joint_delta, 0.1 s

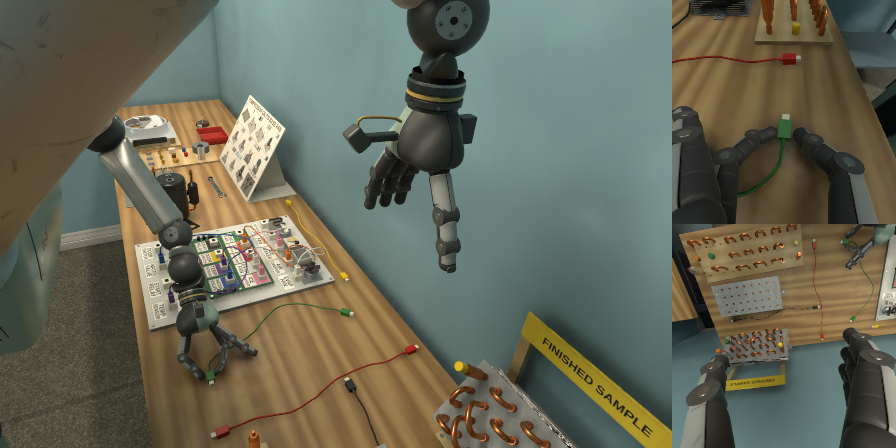R joints 141 20 -127 93 -72 46 65, 540 -147 522, 0 0 -100, 0 100 0, 126, tips 0 -75 145, 23 74 147, 0 74 147, -23 74 147. L joints 26 63 -88 101 -16 15 106, 291 157 17, 4 -78 -63, -100 -2 -4, 18, tips 0 20 145, 23 -97 134, 0 -16 146, -23 -102 129. Torso joints 926. Base. Camera 262 -539 807, 34 78 -53, 92 -38 5

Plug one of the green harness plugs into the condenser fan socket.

R500500500499500500500500 L499499500499503496498482t500466480i500500499m500545467r500505504 B500500500
